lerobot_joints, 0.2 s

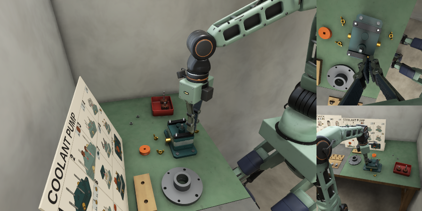R joints -13 12 -22 105 5 63 50, 461 -43 107, 0 0 -100, -86 -51 0, 2. Torso joints 243. Base. Camera 687 426 522, -19 -82 -54, -97 23 -2
{"j1.pos": -13.4, "j2.pos": 12.2, "j3.pos": -21.7, "j4.pos": 105.4, "j5.pos": 4.8, "j6.pos": 63.3, "j7.pos": 49.6, "grip.pos": 2, "t1.pos": 242.9, "forward.pos": 0.0, "left.pos": 0.0, "turn_left.pos": 0.0}

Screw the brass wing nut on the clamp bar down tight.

{"j1.pos": -15.2, "j2.pos": 12.2, "j3.pos": -23.7, "j4.pos": 105.5, "j5.pos": 5.3, "j6.pos": 63.1, "j7.pos": 66.6, "grip.pos": 0, "t1.pos": 243.0, "forward.pos": -0.1, "left.pos": 0.0, "turn_left.pos": 0.0}
